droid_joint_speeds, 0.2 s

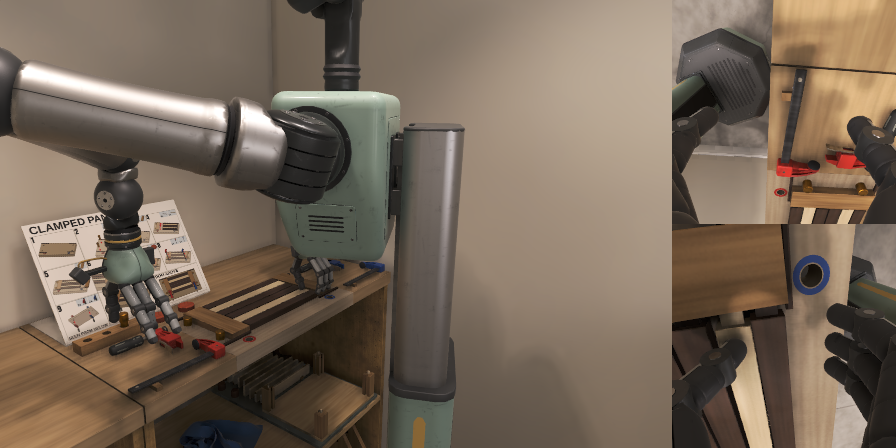R joints 64 95 -98 133 -68 -12 -32, 215 -402 902, -16 7 -98, -90 40 17, 59, tips 0 -38 145, 23 39 147, 0 39 147, -23 39 146. L joints 108 35 -113 127 -71 4 -25, 407 150 1023, 0 1 -100, 91 -41 0, 99, tips 0 59 145, 23 -102 129, 0 -58 146, -23 -102 129. Torso joints 828. Base. Camera -119 852 1413, 20 -95 -24, -98 -21 1

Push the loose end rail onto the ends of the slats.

[0.03, 0.05, 0.05, 0.05, -0.07, 0.04, 0.02, 0.49, 0.000, -0.005, -0.002, 0.000, 0.000, 0.000, 0.000, 0.000, 0.000, 0.000, 0.000, 0.000, 0.00, 0.00, 0.00, 0.00, 0.00, 0.00, 0.00, 0.21, 0.000, 0.000, 0.000, 0.000, 0.000, 0.000, 0.000, 0.000, 0.000, 0.000, 0.000, 0.000, 0.000, 0.000, 0.000, 0.00]
